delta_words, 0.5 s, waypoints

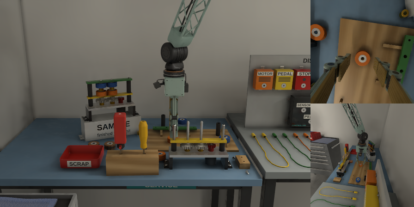R 80 521 1347, 0 100 0, 0 0 100, 69. Camera 563, 0 29 96, 100 0 0

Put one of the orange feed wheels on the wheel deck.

R down 34 tipaway 0
